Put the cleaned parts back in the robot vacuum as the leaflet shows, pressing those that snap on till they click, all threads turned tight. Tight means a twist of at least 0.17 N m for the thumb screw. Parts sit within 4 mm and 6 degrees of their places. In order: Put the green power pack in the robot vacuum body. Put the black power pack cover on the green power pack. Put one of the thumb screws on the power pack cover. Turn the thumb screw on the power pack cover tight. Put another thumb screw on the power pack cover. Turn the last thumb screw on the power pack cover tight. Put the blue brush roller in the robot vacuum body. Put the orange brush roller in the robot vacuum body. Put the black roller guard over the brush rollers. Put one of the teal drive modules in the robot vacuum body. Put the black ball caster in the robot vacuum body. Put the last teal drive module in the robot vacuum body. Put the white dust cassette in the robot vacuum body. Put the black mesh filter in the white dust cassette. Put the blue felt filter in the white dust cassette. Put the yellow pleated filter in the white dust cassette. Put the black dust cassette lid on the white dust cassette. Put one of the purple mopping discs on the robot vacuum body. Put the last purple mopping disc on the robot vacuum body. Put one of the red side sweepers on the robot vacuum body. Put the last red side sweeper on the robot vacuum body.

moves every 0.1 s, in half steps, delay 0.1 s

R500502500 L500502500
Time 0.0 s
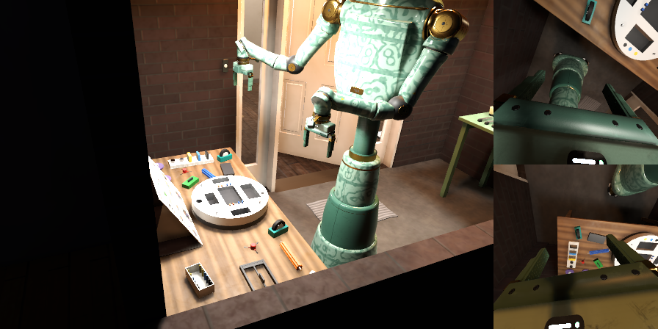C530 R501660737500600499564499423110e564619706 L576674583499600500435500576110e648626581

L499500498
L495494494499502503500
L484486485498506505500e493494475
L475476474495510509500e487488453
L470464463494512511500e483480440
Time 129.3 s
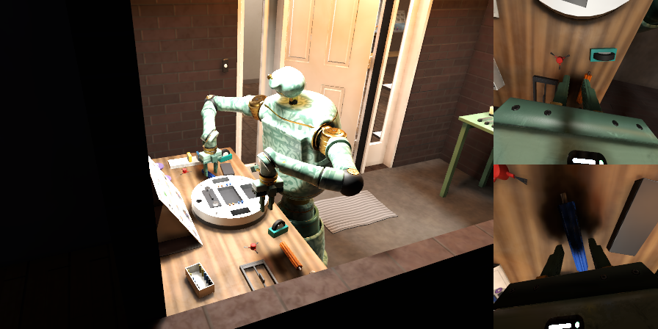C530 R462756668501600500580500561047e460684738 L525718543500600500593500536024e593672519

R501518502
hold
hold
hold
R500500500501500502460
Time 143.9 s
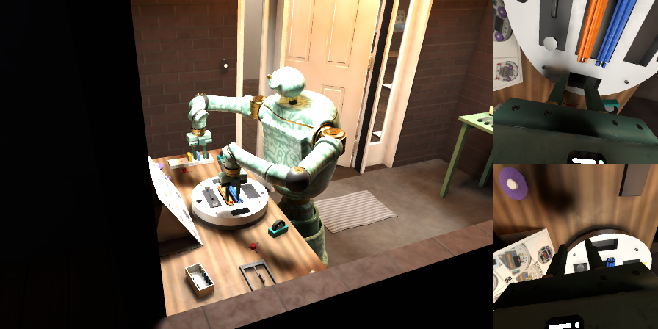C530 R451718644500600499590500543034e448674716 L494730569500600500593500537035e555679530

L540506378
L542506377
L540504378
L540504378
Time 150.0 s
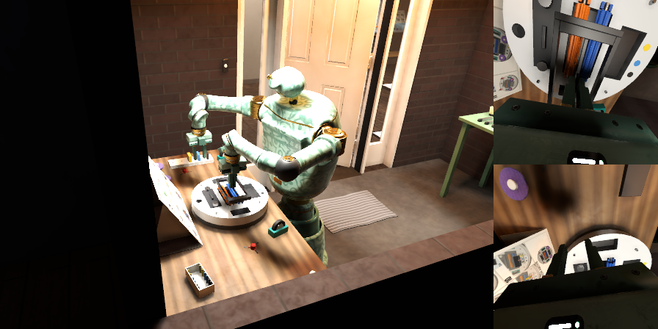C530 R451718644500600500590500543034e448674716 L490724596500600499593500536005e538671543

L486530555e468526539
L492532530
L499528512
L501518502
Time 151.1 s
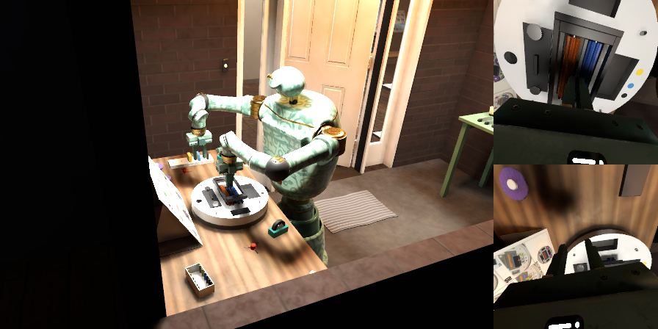C530 R451718644500600499590500543034e448673716 L488731604500600500593500536005e534677548

L504514500
L504518500
L503520501500502500500
L503522501
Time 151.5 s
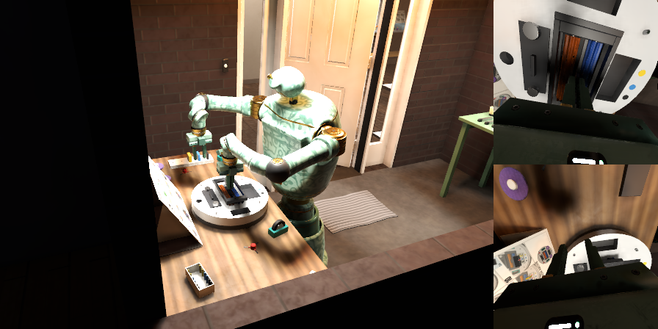C530 R451718644500600499590500543034e448673716 L488734604500600500593500536005e534679548

L500522500
L500520500
L500516500
hold
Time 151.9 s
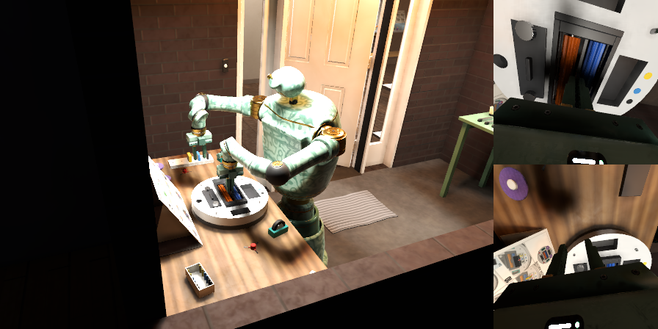C530 R451718644500600499590500543034e448673716 L488738604500600500593500536005e535682548

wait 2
L502512499
L502518499
L502522499
L502526499
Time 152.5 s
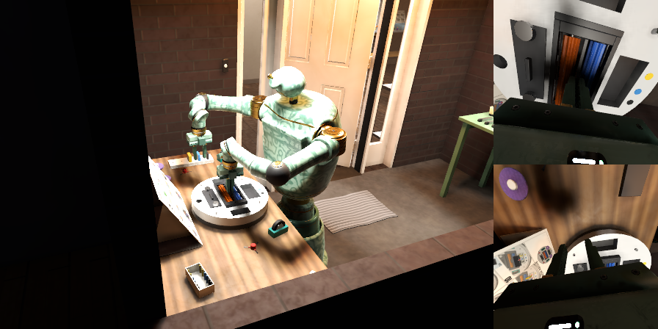C530 R451718644500600499590500543034e448673716 L488738604499600500593501535005e535682549

L502526499
L502524499
L502512499
L502500499
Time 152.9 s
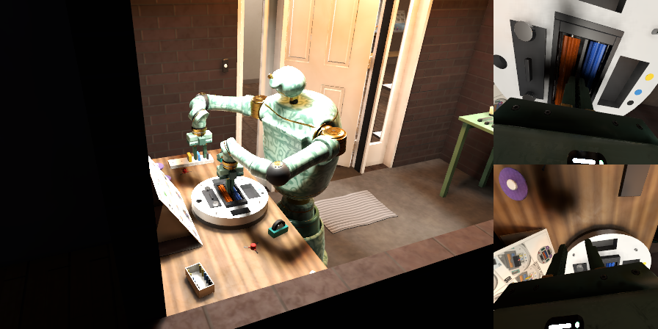C530 R451718644500600499590500543034e448674716 L488738604499600500594501535005e535682548

L502496499
hold
hold
hold
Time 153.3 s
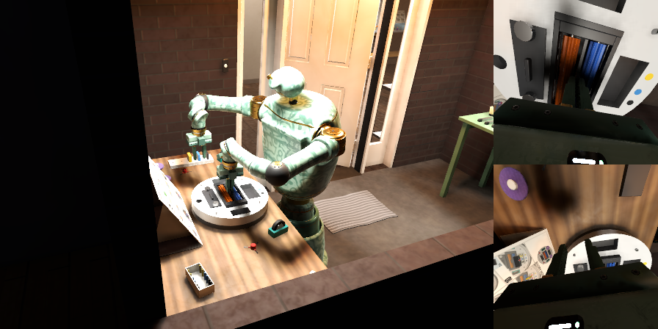C530 R451718644500600499590500543034e448673716 L488738604500600500594500535005e535682548

L502496499500500500519
hold
hold
hold
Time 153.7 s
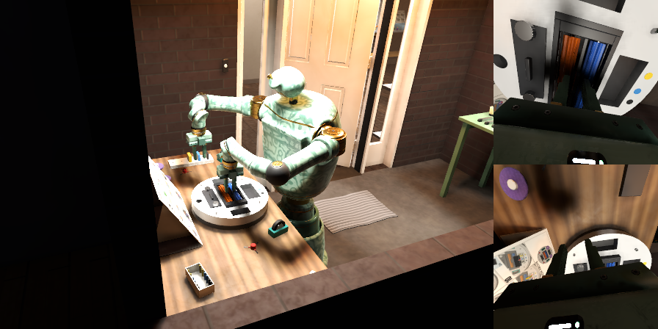C530 R451718644500600499590500543034e448673716 L488737604500600500593500535024e535682548

hold
hold
L502480499500500500518
L505458496500496500500
L527452478500480500500
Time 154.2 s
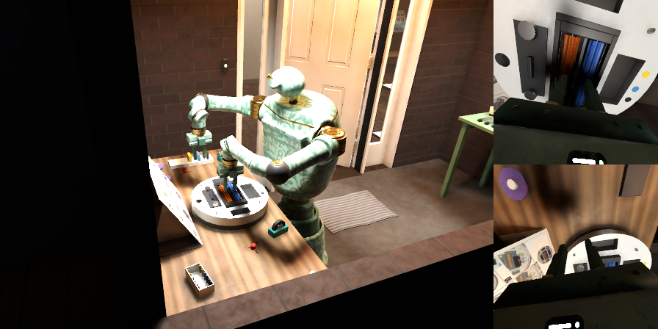C530 R451718644500600499590500543034e448673716 L489733604500600500593500536042e535678548

L552460456500462500500
L571478438500444500500e564466435
L582492431502430499500e580474430
L587502426502424499500e591476431
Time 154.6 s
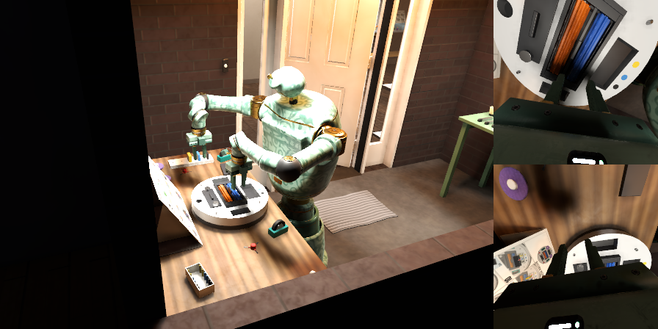C530 R451718644500600499590500543034e448673716 L502727592499600500573501569042e548670535

L588506424501422497500e599476438
L588506424499422498500e605480446
L589506425499422498500
L589508425501424497500
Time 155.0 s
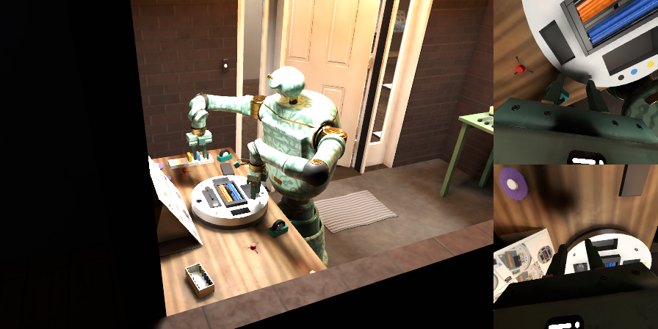C530 R451718644500600499590500543034e448673716 L521728576498600500524500597042e570666523

L585510427501422497500
L578522435500422496500
L567534444498424496500
L547544463499430498500
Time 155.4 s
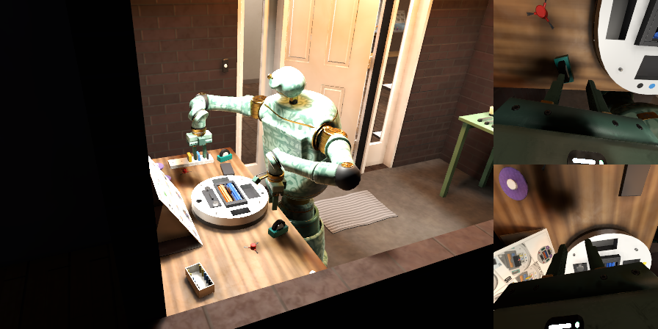C530 R451718644500600499590500543034e448673716 L537732562499600500468500595042e594667519

L529550478499440498500
L513544490499462498500
L505534497499484498500
L500518500500496500500
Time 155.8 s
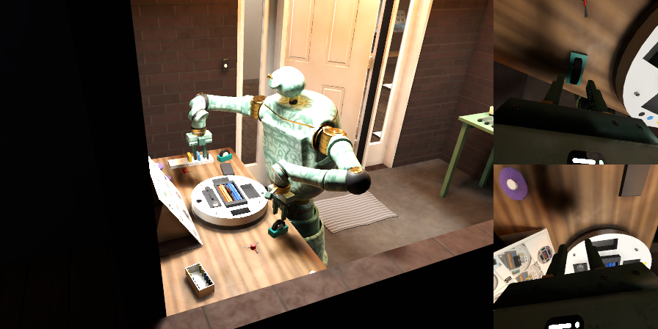C530 R451718644500600499590500543034e448673716 L541740559500600500441500581042e599671519

L500508500
hold
hold
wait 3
L501518502
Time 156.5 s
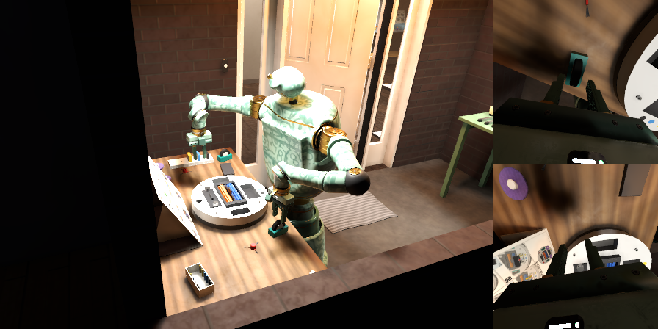C530 R451718644500600500590500543034e448673716 L540741559500600500441500581042e599671519

L500534500
L502544499
L502544499
L501534502
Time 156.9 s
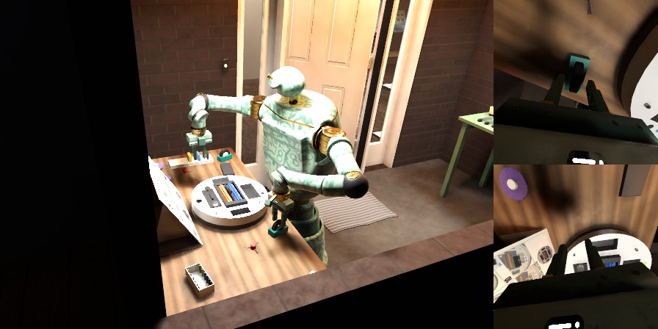C530 R451718644500600500590500543034e448673716 L540749559500600500441500581042e598676519

L501524502
L500514500
hold
hold
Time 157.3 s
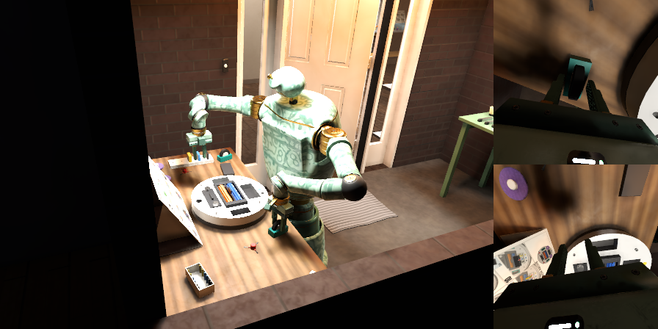C530 R451718644500600500590500543034e448673716 L540752559500600500441500581042e597677519

hold
L503502501500500500460
L503502501500500500460
L500502500500500500473
L500502500
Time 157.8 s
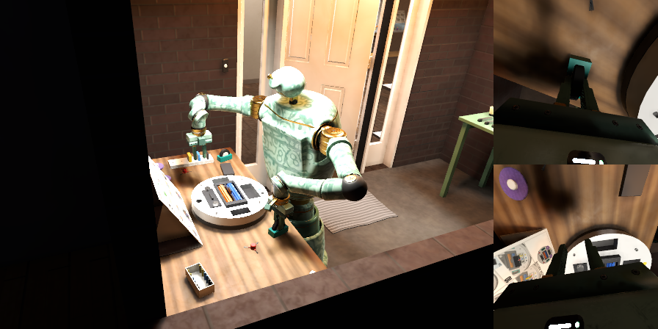C530 R451718644500600500590500543034e448673716 L541752559500600500441500581018e597677519

hold
hold
L500488500
L500474500
L500456500500504500500
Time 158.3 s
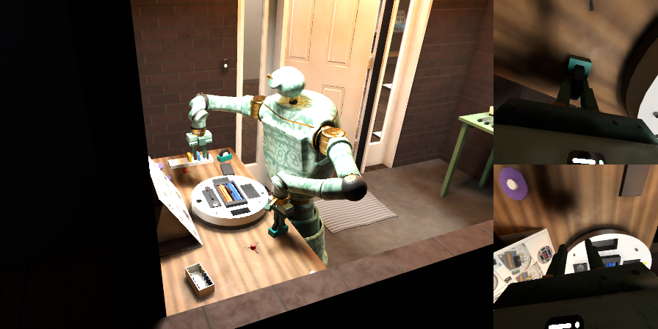C530 R451718644500600500590500543034e448673716 L540750559500600500441500581018e598676519

L501444502500506500500
L499428503500510500500
L495416503500512500500
L477408508500512500500
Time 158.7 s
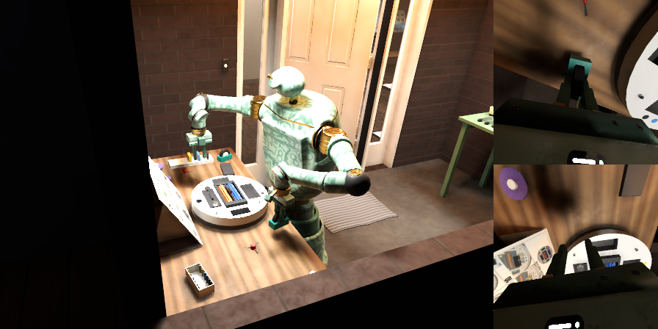C530 R451718644500600500590500543034e448673716 L540737559500600500446500584018e599668519

L455412517500510500500
L424434527499512498500
L401460533499512498500
L390482538500512500500
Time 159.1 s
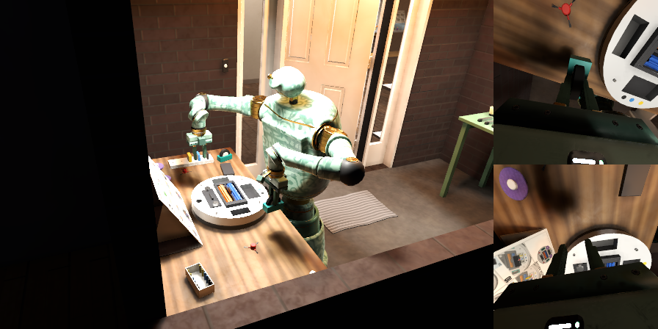C530 R451718644500600500590500543034e448673716 L528721563501600500453501588018e582659521

L388494539499512503500
L398510537500512504500
L411526531502510504500
L445546519501508502500
